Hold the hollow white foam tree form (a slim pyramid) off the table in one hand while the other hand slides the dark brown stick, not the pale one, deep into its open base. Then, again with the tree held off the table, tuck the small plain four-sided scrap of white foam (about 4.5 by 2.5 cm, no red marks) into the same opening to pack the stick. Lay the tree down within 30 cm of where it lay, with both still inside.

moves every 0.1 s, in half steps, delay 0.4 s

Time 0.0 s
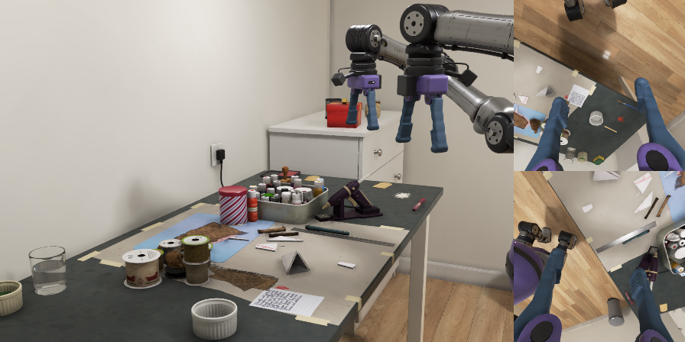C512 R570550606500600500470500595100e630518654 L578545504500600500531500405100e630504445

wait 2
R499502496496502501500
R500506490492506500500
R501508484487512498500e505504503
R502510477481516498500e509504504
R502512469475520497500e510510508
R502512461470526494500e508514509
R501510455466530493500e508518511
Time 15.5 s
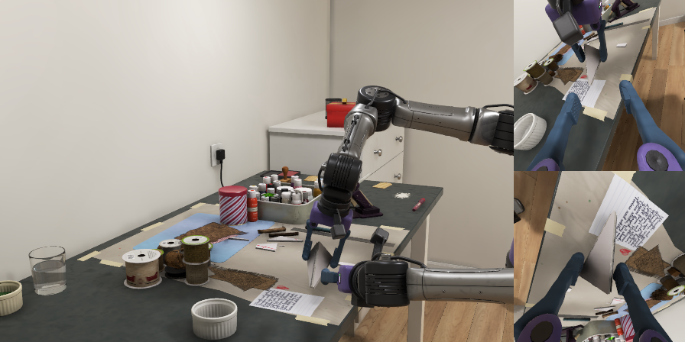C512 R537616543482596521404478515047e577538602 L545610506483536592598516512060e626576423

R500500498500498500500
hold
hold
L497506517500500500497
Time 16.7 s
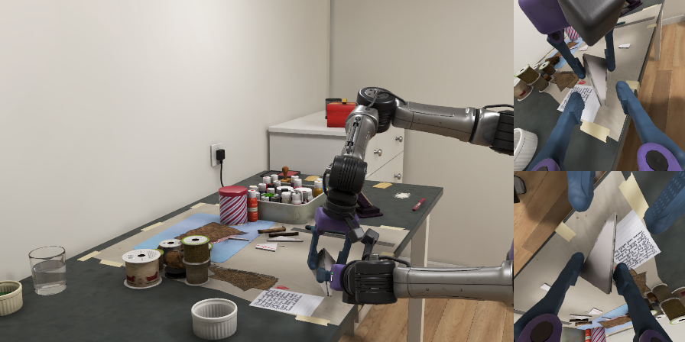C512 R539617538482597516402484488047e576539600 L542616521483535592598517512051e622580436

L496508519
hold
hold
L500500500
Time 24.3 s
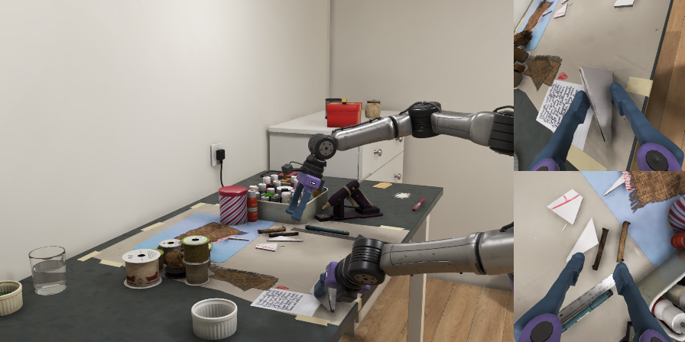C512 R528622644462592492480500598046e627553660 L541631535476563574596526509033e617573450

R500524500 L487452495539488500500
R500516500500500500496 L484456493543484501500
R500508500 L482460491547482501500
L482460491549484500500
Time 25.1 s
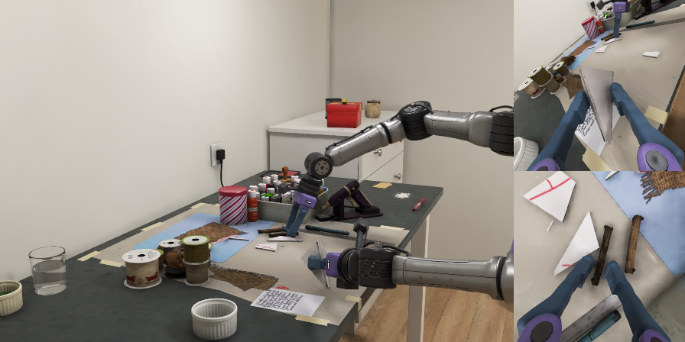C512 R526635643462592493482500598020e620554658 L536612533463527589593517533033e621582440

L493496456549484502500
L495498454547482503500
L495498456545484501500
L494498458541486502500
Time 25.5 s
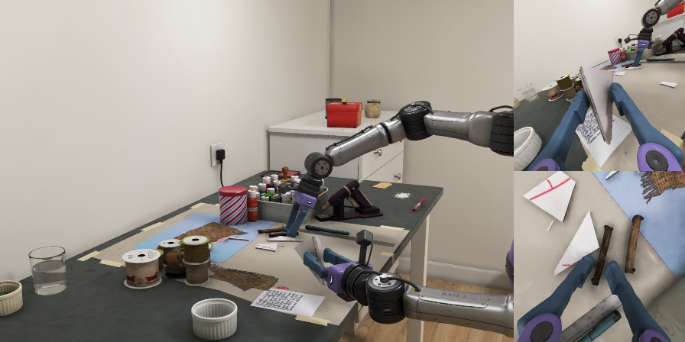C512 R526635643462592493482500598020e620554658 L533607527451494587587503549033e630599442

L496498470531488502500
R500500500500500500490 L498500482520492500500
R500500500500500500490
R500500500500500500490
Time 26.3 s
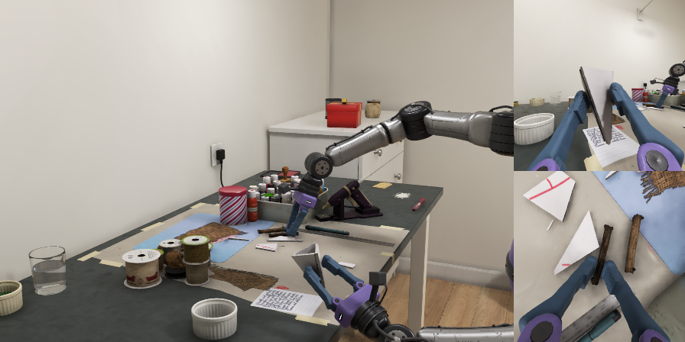C512 R526634644462592493482500598009e620554658 L531606513439456565578478558033e641614456

R498502500500500500497
hold
hold
hold
hold
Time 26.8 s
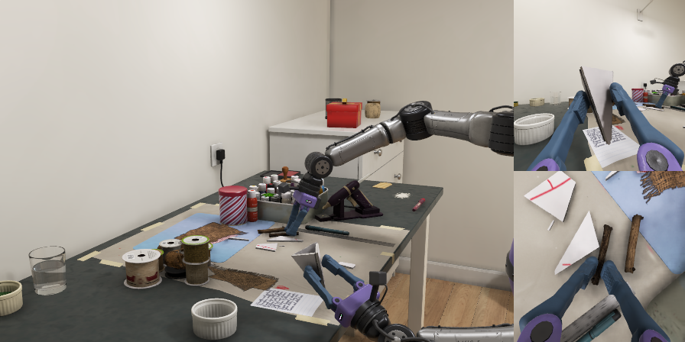C512 R526634644462592493482500598008e620554658 L531606513439456565578478558033e641614456

R498502500500500500500
hold
hold
R500502500
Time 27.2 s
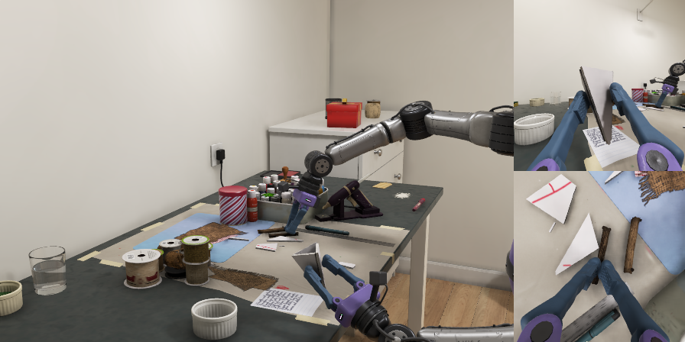C512 R526633643461592493482500598000e620554658 L532606513439456565578478558033e641614456

R500500500
hold
hold
hold
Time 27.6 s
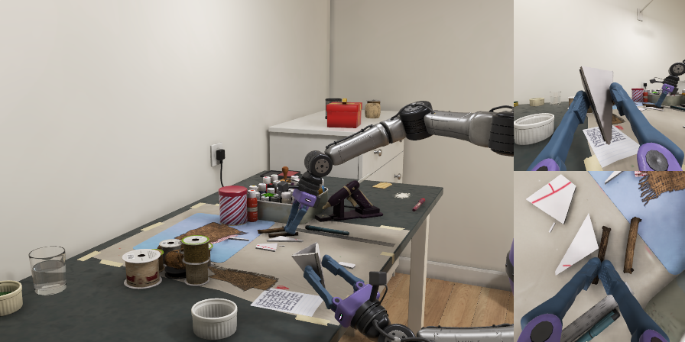C512 R525633643461592493482500598000e620554658 L531606513439456565578478558033e641614456

hold
R500502500500500500516
hold
hold
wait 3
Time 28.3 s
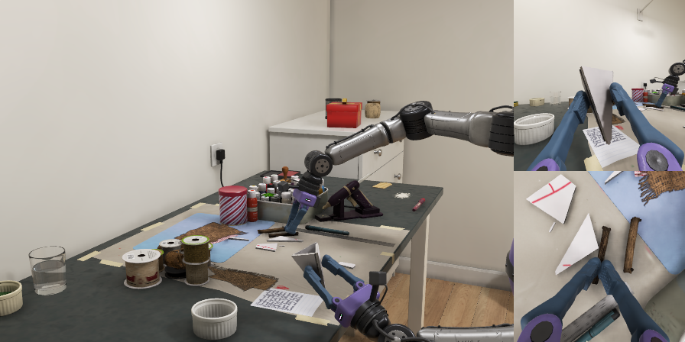C512 R526633643461592493482500598000e621554658 L531606513439456565578478558033e641614456

R500502500
R500508500
R502510502
R502506502
hold
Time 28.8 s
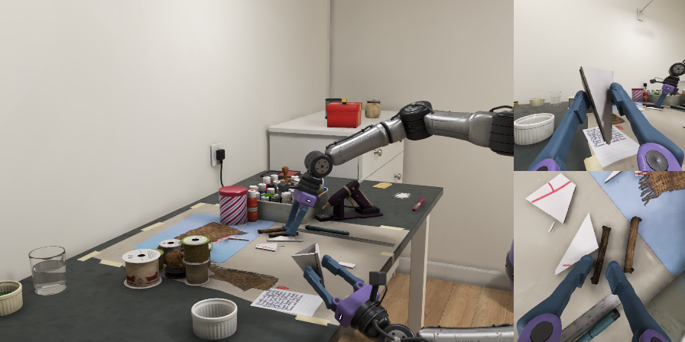C512 R526634643461592493482500598022e621554658 L531606513439456565578478558033e641614456

hold
R502504502500500498490
R502504502500500498490
R502504502502500500486
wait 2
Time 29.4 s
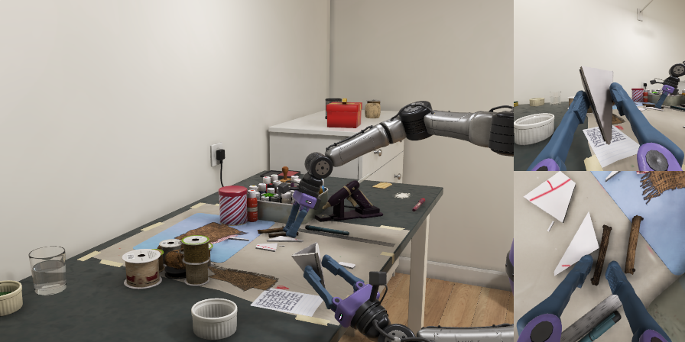C512 R526635643461592493482500598022e620554658 L531606513439456565578478558033e641614456

hold
R500502500500500500497
hold
hold
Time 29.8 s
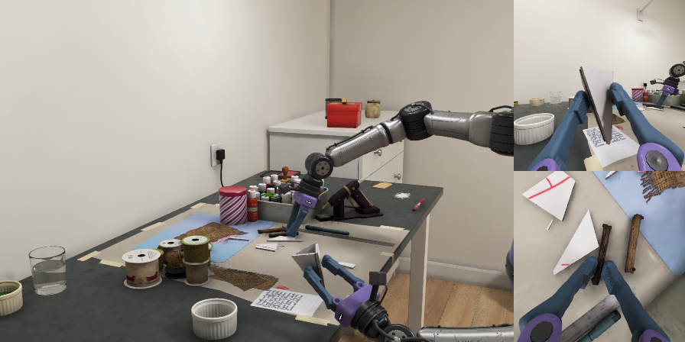C512 R526635644461592493482499598009e620554658 L531606513439456565578478558033e641614456

R500482500
R499460496500498500500
R494434481504488501500
R490422459513476502500
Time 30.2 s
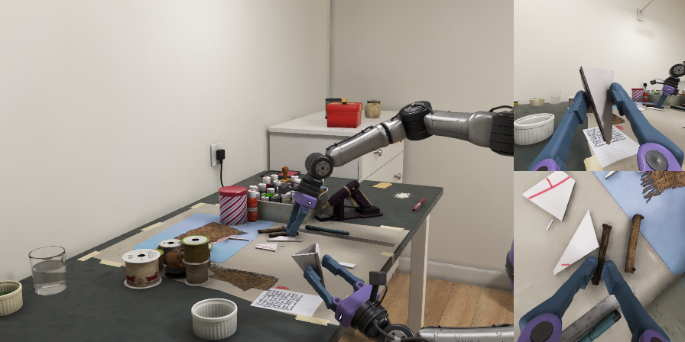C512 R526635644461592493482499598009e620554658 L531606513439456565578478558033e641614456

R486430429521458504500
R481442404528442507500
R479450394532438508500
R479452396532438508500
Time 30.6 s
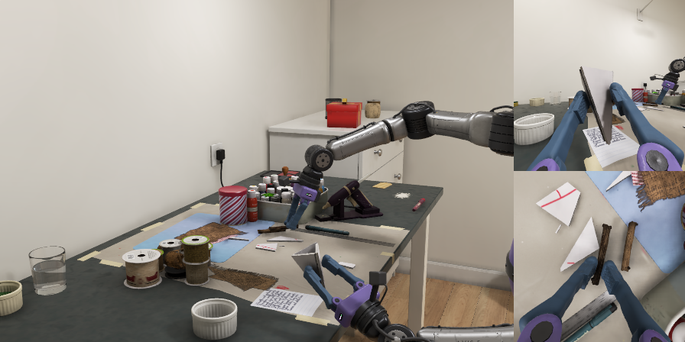C512 R525627642461592493478498598009e622553659 L531606513439456565578478558033e641614456

R481452396532438508500e453480471
R481452396530438508500e450476467
R479452398530438508500e447476462 L500500500
R479454398530438508500e448472457
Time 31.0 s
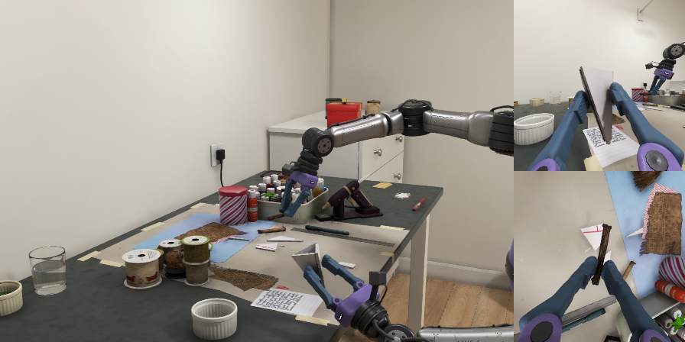C512 R521612620459591497439475575009e614551655 L531606513439456565578478558033e641614456

R479452398530438508500
R479452396532438508500
R479450394532436508500
R480452392532436508500
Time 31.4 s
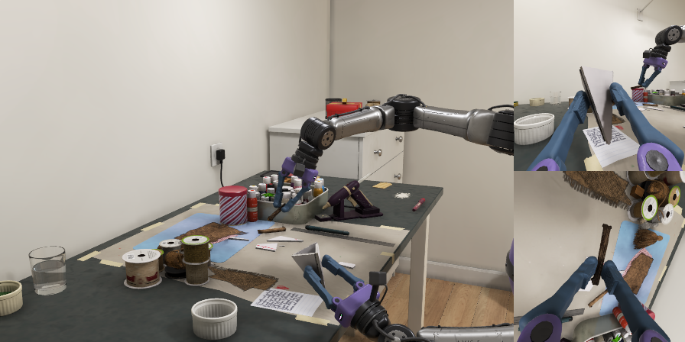C512 R517602600456590498416459537009e606547649 L531606513439456565578478558033e641613456

R484454393532436508500e455466431
R490460392530438508500e461464430
R498466390530438508500
R504472387530438508500
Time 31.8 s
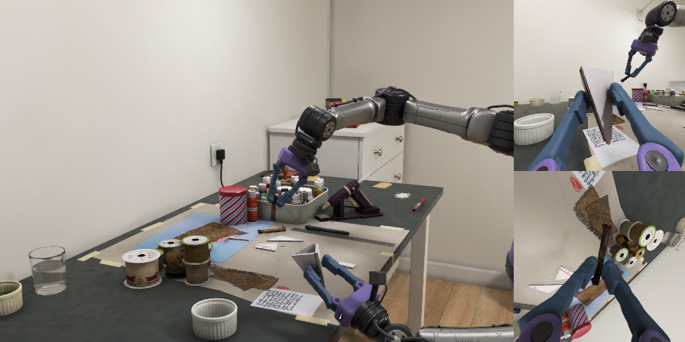C512 R512591577452588497414452483009e594540637 L531606513439456565578478558033e641614456

R507474384530438508500
R509474384530440508500e475476417
R509476384530440508500e480476412
R508482390528442509500e485484415
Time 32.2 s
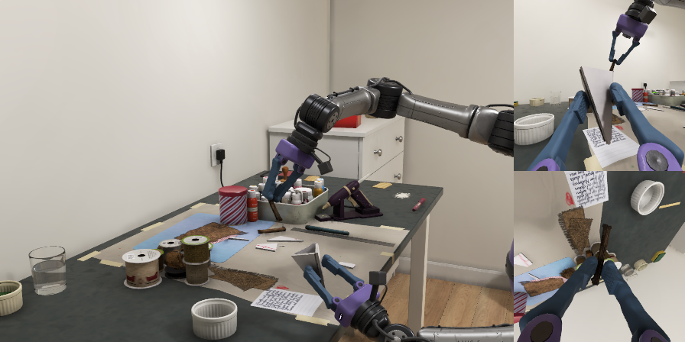C512 R510582553449586494437458435009e585533621 L531606513439456565578478558033e641614456

R515504422520456506500e488498443
R518526456511476504500e492508473
R515532483504490501500e496508491
R509528494
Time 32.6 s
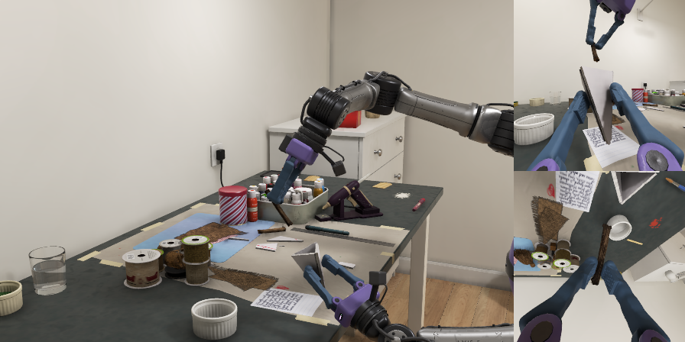C512 R512576524448585490482478404009e578527597 L531606513439456565578478558033e641614456

R504514501
R502504502
hold
hold
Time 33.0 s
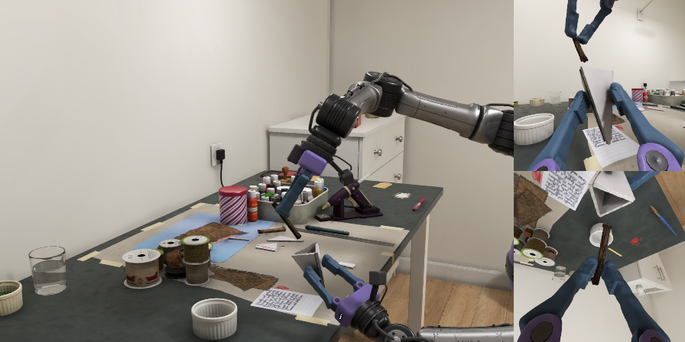C512 R515580515448585488499486401009e577528593 L531606513439456565578478558033e641614456

hold
hold
R498500502
hold
R500500502
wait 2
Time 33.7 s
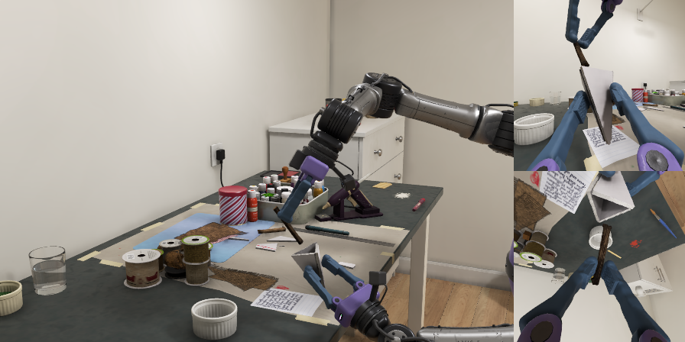C512 R515582515449585488499485401009e577529594 L531606513439456565578478558033e641614456

hold
R502504502498498500500
R507510505
R511518504496498499500
R515524501
R515528501
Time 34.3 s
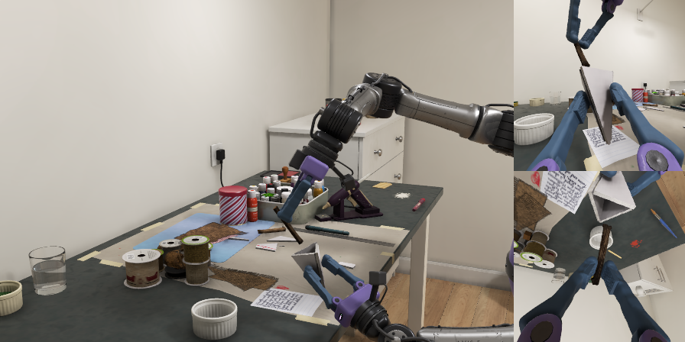C512 R515582515449585488499485401009e577529594 L531606513439456565578478558033e641614456

R512528500
R512528498
R510526498
R510522498
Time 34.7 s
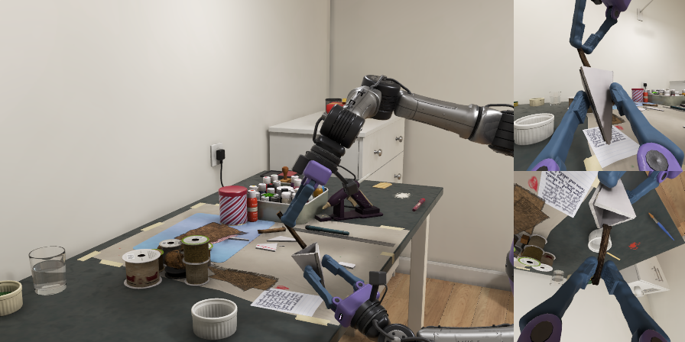C512 R517585516449585485500483401009e577531597 L531606513439456565578478558033e641614456

R508520500
R506516501
R504514499
R504510499
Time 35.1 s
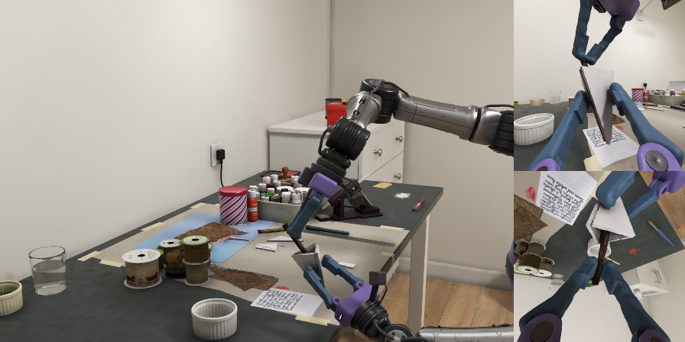C512 R520591516449585485500483401009e577533598 L531606513439456565578478558033e641614456

R504506499
hold
hold
hold
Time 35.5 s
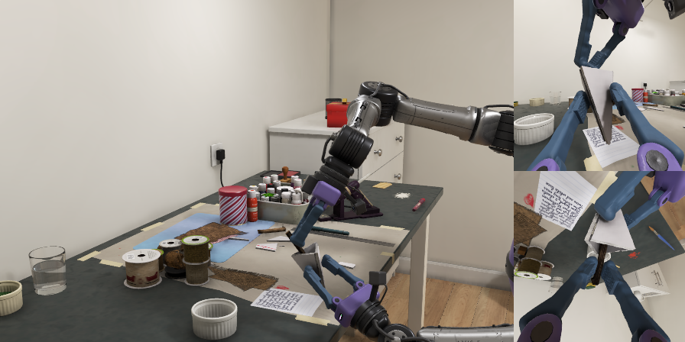C512 R521595516449585485500483401009e576535598 L531606513439456565578478558033e641614456

R500500500500500500516
hold
hold
hold
hold
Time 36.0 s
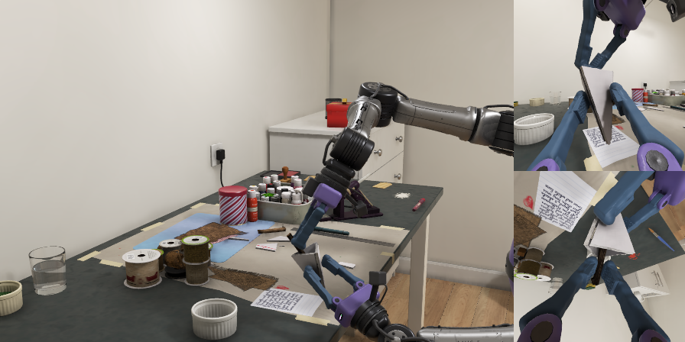C512 R522596515449585485500483401009e576535598 L531606513439456565578478558033e641614456

hold
R506480499
R512456500e507472505
R521432502498506498500e512460508
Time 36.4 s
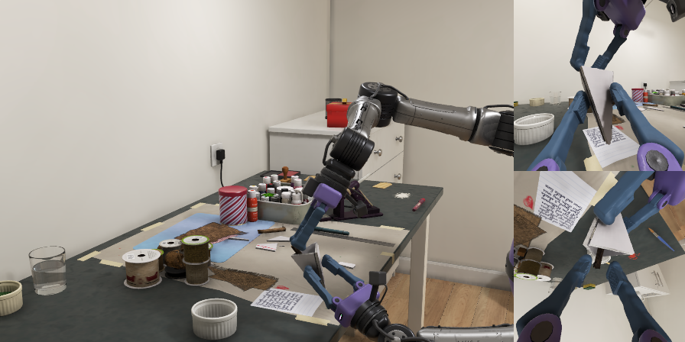C512 R522596515449585485500483401025e576535598 L531606513439456565578478558034e641614456

R528426507495514495510
R529456521487532488500
R527492533480550482519
R524512540477560476500
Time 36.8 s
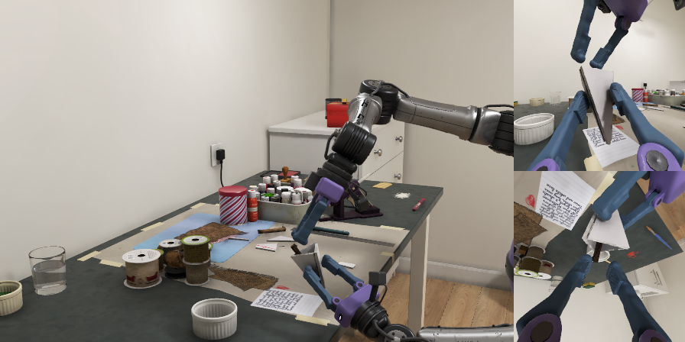C512 R523591515449585485500483402025e577532598 L531606513439456565578478558034e641614456

R523516542474564475528e506506529
R525518544474564475500e509504533
R527518543477564476506
R525518544479566478500
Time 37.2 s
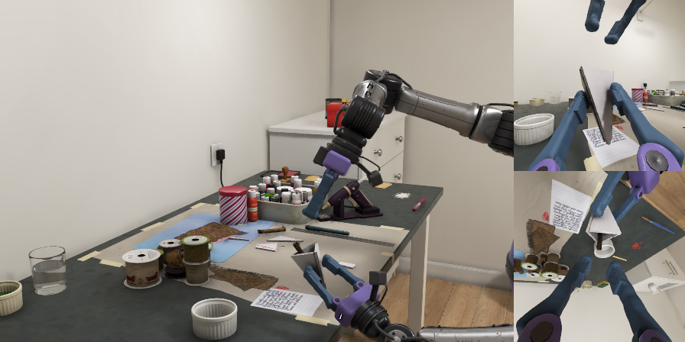C512 R529582520453587488476474406025e579528602 L531606513439456565578478558034e641614456

R525518544481568477500
R525518544483568477500
R527518541485568477500e510508529
R524518540485568477500e512504528
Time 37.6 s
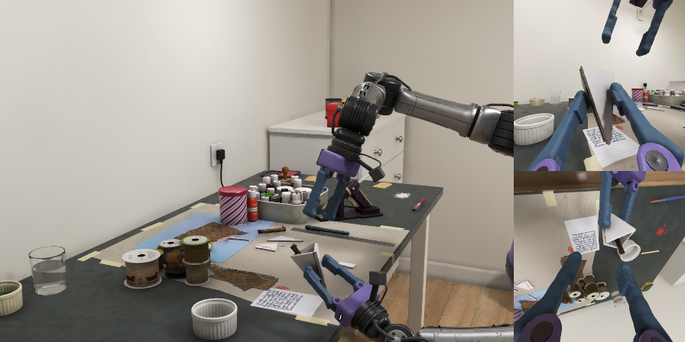C512 R535585529464593491430467436055e581530609 L531606513439456565578478558034e641614456

R525516542487568478500
R525516542487566478500
R525516542489568478500
R525516542491570477500
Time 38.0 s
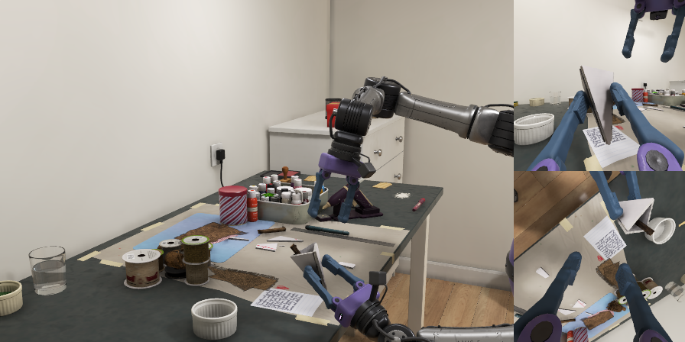C512 R541589539477597494404476484055e583532617 L531606513439456565578478558034e641614456

R525518542495568476500e519506533
R525520542495568476500
R525522542497570476500
R525530542499568476500
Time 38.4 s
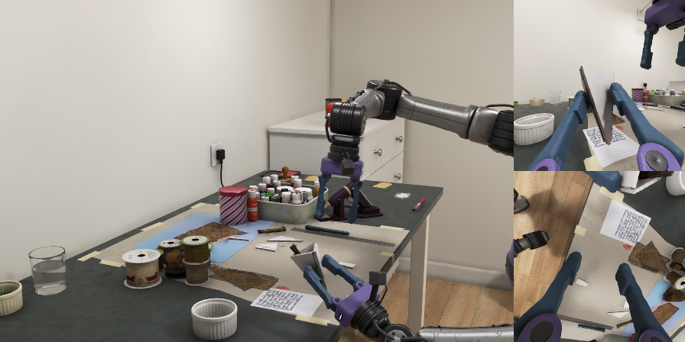C512 R546593548489599493407493537055e586535624 L531606513439456565578478558034e641614456

R525538542502568477500
R525544542503568477500e520512527
R525546542505568474500
R525546542507566474500
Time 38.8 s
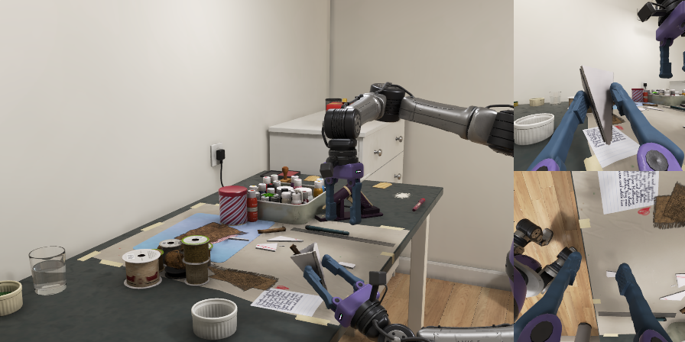C512 R553598558504599491445510583055e591539633 L531606513439456565578478558034e641614456

R525546542509566474500
R527546541509566474500
R524544540507564476500
R519534531506552480500
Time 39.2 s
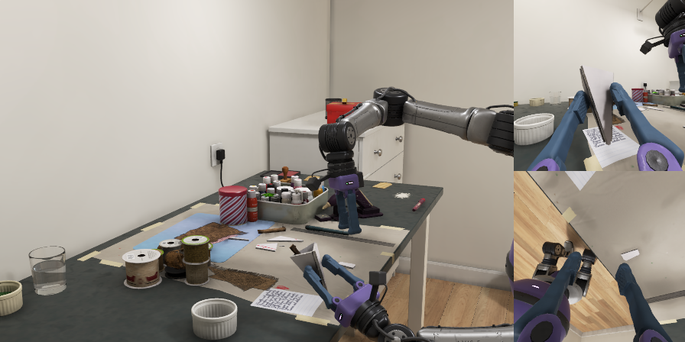C512 R558607567515598488489514598055e595541638 L531606513439456565578478558034e641614456

R510522520505534487500
R506510509503516493500
R503504504
hold
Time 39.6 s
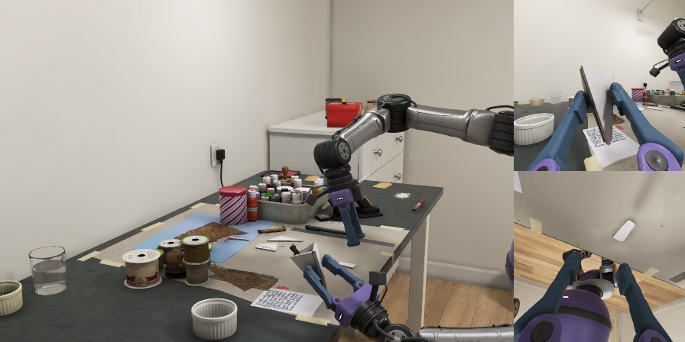C512 R564617576527595483540505591055e600547644 L531606513439456565578478558034e641614456

hold
R496512503500500500493
R495526507500500500479
R494542511e498504498
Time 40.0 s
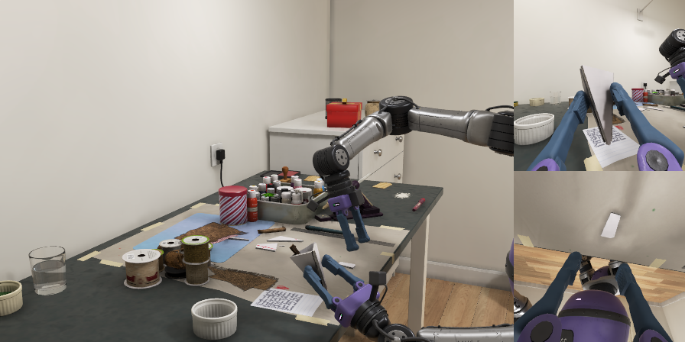C512 R565620579530593481555500584055e602548645 L531606513439456565578478558034e641614456

R493552514500502500500e493506493
R496548509
R499538504
R498524502
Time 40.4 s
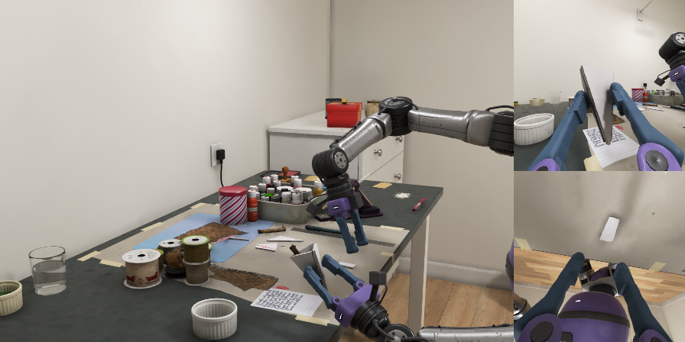C512 R565623579530593481555499584036e601549645 L531606513439456565578478558034e641614456

R500516500
R500508500
hold
R500506500500500500494
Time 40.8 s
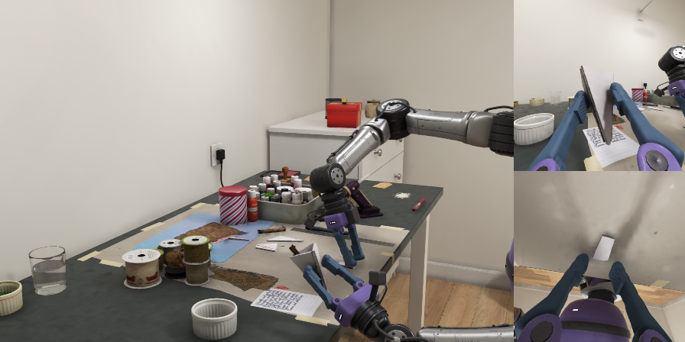C512 R564633581531593480555499583034e600551644 L531606513439456565578478558034e641614456

hold
hold
R500504498498500500497
hold
